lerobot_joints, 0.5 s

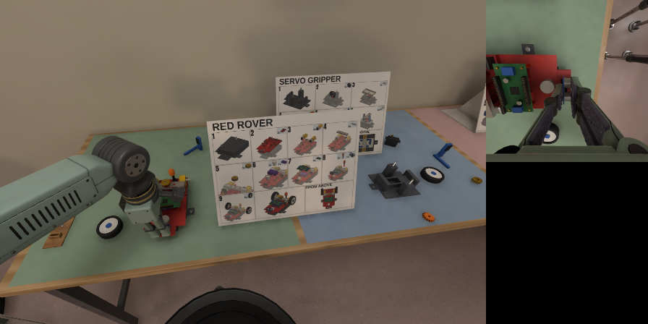R joints -96 107 88 133 76 80 54, 533 162 65, -1 0 -100, -100 0 1, 12. Torso joints 621. Base. Head -8 45. Camera 236 -11 573, 70 -10 -71, -14 -99 0
{"j1.pos": -95.5, "j2.pos": 106.7, "j3.pos": 88.1, "j4.pos": 132.7, "j5.pos": 75.9, "j6.pos": 80.4, "j7.pos": 53.6, "grip.pos": 10, "t1.pos": 620.7, "forward.pos": 0.0, "left.pos": 0.0, "turn_left.pos": 0.0, "pan.pos": -8.0, "tilt.pos": 44.9}

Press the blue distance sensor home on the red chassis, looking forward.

{"j1.pos": -95.5, "j2.pos": 107.0, "j3.pos": 87.5, "j4.pos": 132.4, "j5.pos": 75.0, "j6.pos": 80.9, "j7.pos": 53.9, "grip.pos": 0, "t1.pos": 620.4, "forward.pos": 0.2, "left.pos": 0.1, "turn_left.pos": 0.0, "pan.pos": -8.0, "tilt.pos": 44.9}
